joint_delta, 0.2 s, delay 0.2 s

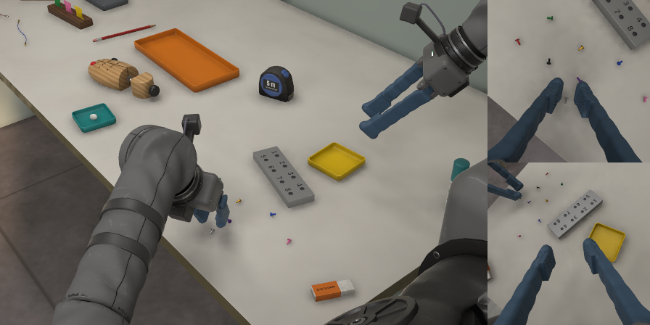R joints 43 71 -49 122 -123 61 -12, 531 -253 160, 50 45 -74, 67 -74 0, 40. L joints 47 22 -53 89 78 -81 -166, 618 9 36, 30 -47 -83, -84 -54 0, 17. Camera -71 410 726, 67 -45 -59, -58 -81 -3

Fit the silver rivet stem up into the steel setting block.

L498499499499495502503483
